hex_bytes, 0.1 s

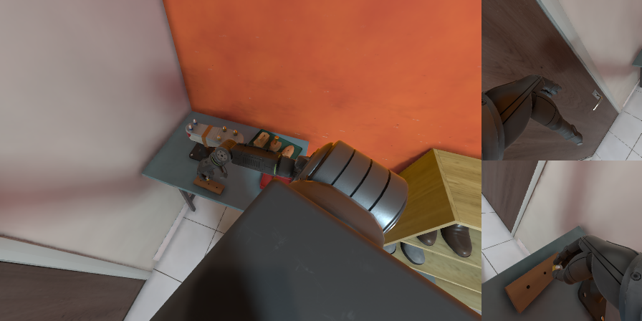R -145 691 405, 1 100 0, -100 1 6, 9, tips 12 28 105, 21 48 106, 4 51 105, -8 35 48, -18 35 43. L -521 -29 -199, 0 100 0, 76 0 -65, 81, tips 13 10 103, 18 -89 104, 3 -89 105, -11 -90 102, -24 -88 86. Base. Head -50 54. Camera 1523, 0 81 58, 100 0 0

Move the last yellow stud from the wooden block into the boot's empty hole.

78B7A37037FF7FD812FFF7F88127F780080080080C7EF7F6800800800800800800800800800800800800000800800800800800800800800800800800800800800800800800800800800
